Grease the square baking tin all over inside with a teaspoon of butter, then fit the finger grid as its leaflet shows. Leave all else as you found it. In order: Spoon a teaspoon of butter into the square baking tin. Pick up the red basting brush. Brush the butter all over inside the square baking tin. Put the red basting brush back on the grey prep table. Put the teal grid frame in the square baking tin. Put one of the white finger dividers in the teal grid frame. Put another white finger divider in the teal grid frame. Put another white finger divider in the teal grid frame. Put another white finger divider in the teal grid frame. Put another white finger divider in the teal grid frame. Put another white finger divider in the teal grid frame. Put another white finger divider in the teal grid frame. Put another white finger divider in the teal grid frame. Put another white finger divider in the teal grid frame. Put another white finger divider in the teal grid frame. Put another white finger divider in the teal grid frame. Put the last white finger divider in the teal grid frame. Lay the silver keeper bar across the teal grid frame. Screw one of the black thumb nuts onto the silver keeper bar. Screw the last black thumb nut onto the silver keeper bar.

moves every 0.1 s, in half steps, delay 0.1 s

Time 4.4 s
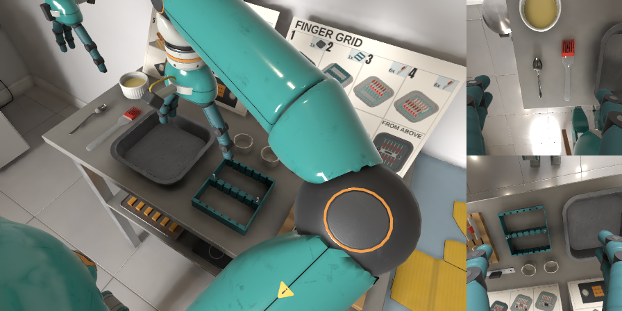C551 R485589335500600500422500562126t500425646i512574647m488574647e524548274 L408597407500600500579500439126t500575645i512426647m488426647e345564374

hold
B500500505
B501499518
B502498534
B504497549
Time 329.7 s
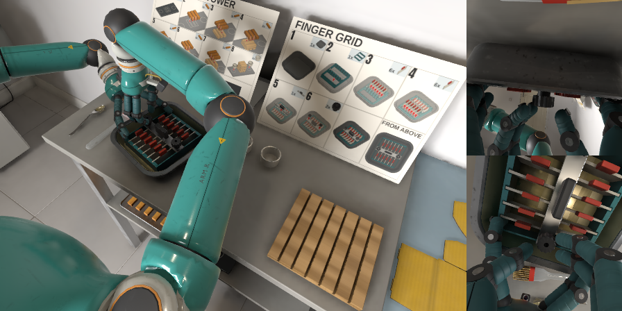C551 R445628387500600500486500401027t500478645i512522646m488522646e499585339 L444634388563549440566506575126t500574646i512427647m488427646e350593375

R497510500501384499500
R499516499501392499500t500503500i500496500m500496500e501508501
R500514500500426500500t500504500
R501510501500474500500i500496500m500496500
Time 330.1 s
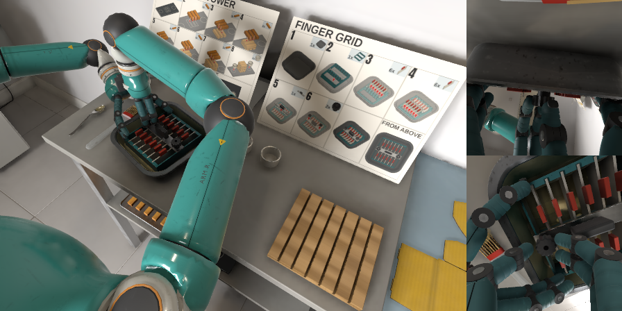C551 R444630387500600500557500418022t500480645i512519646m488519646e499586339 L444634388563549440566506575126t500574646i512427647m488427646e350593375

R501510501500538500500t500504500i500501500m500496500
R501512504499590501500t500502500i500499500m500499500 Li500502501
R500510503500612503500t500512496i500492498m500491497e503498500
R501510501501618501500t500521490i500485495m500483493
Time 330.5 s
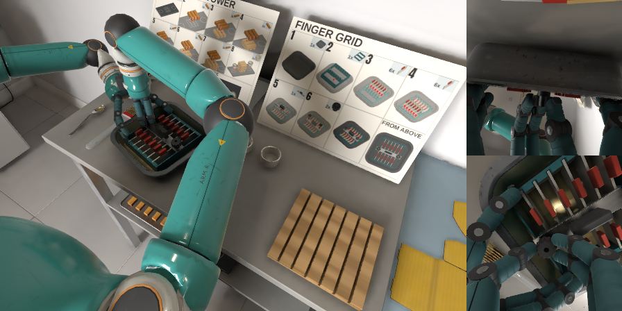C551 R445631387500600499520499402018t500482645i512517646m488518647e499587339 L444634388563549440566506575126t500574646i512427647m488427646e350593375

R501506501501620501500t500523488i500481493m500481492
R501506501499620501500t500522489i500481493m500481493
R501504501499620501500t500521490i500482493m500483493e506496497
R501504501499620501500t500520491
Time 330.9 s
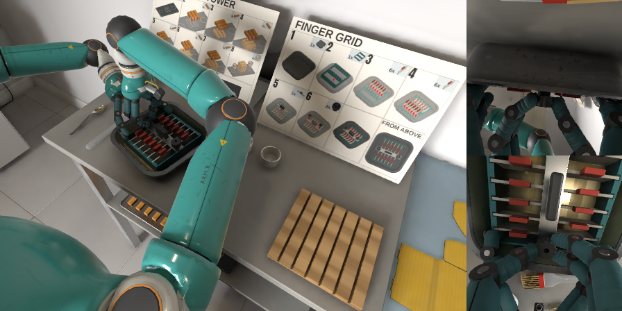C551 R445631387500600500429500430014t500485644i512516646m488516646e500586339 L444634388563549440566506575126t500574646i512427647m488427646e350593375

R501504501500618500500m500484494 Lt500498500
R501504501500618500500t500519491i500483494e501492499 Lt500498501
R501504501499618501500
R501506501499620501500
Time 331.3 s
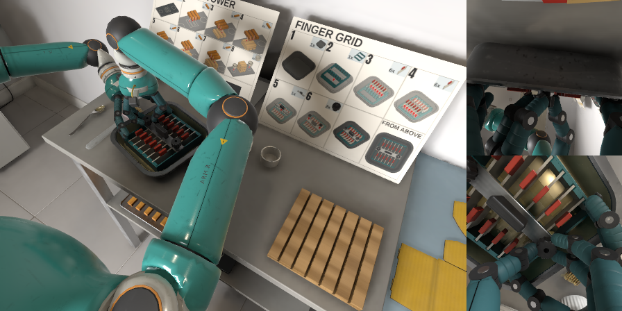C551 R445631387500600500400500498015t500484644i512516646m488516646e501585339 L444634388563549440566506575126t500573646i512427647m488427646e350593375

R501504501500620500500t500518492i500484494m500485494e500494500
R501504501500620500500
R501504501499620501500
R501506501499610501500m500486495e500492500
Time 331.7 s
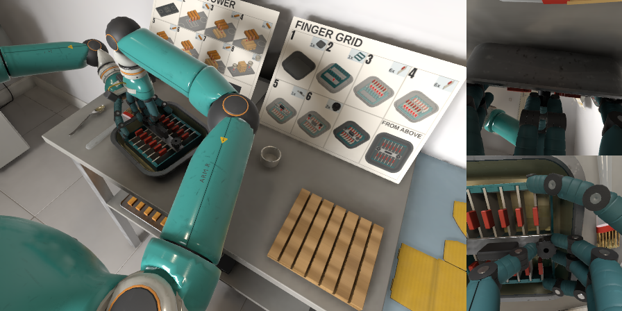C551 R445631386500600501435499576015t500484644i512516646m488515646e501584338 L443634388563549440566506575126t500573646i512427647m488427646e350593375

R501506501499570499500
R503504503499528499500
Lt500499500
R503504503500502500500
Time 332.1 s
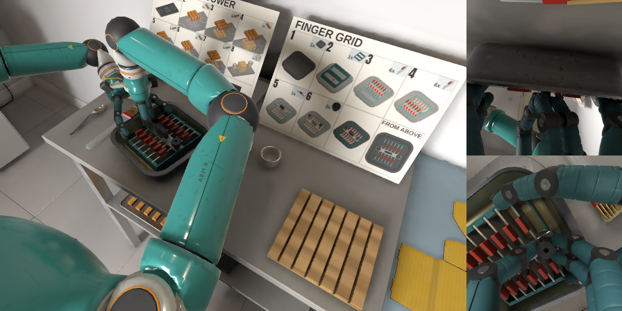C551 R445631386500600500471500596015t500484644i512516646m488515646e501582338 L443634388563549440566506575126t500573646i512427647m488427646e350593375

R503506503500508500500
R501506501500542500500
R501504501500580500500t500517493i500485495
R501506501499596499500
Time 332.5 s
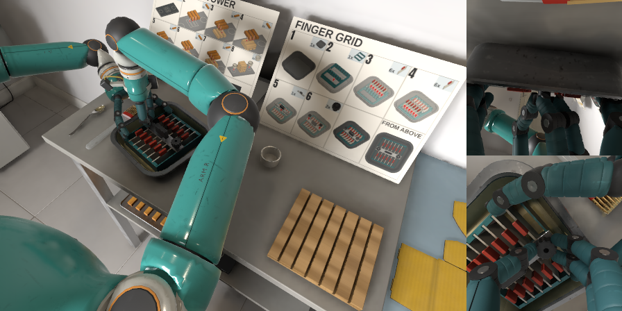C551 R445631386500600501491499600015t500484644i512516646m488516646e501582338 L443634388563549440566506575126t500574646i512427647m488427646e350593375

R501506501497596500500e499494499 Le497504500
R501506501499584501500
R503506500500568500500i500487495 Lt500498501
R503504500499560499500t500516493i500490496m500485494
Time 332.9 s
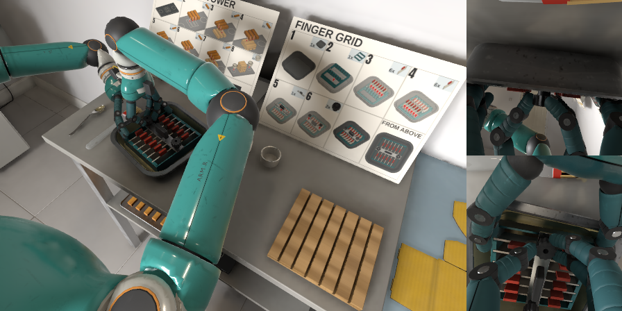C551 R444631386499600501552500585014t500484645i512513645m488516646e501581338 L443634388563549440566506575126t500573646i512427647m488427646e350593375

R503504500497560500500i500492497m500486495 Li500502501
R503504500497560500500t500514494m500487495
R501504499500558500500i500493497e501494499
R501504499500558500500i500494498
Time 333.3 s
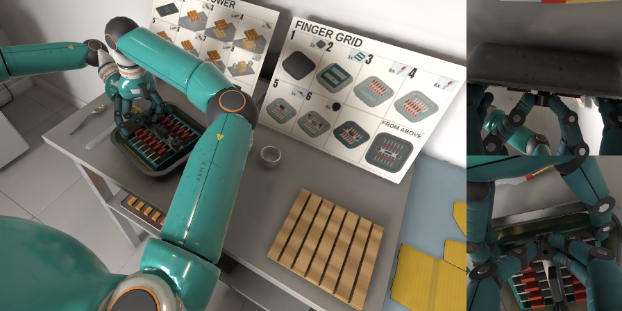C551 R444631386500600500582500557013t500484645i512512645m488517646e500581338 L444634388563549440566506574126t500573646i512427647m488427646e350593375

R501504499497556500500i500495498
R501504499497536500500
R501504499500516500500
R503504497500506500500m500484494
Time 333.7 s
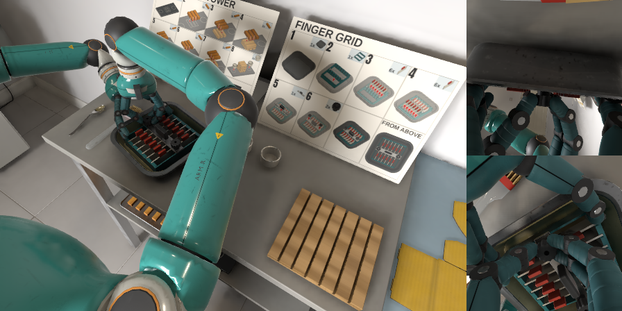C551 R444631387500600500595500530014t500484645i512511645m488518646e500580338 L444634388563548439567506574126t500572646i512427647m488427646e350593375

hold
Lt500500501
Lt500501500
R503504497497514500500
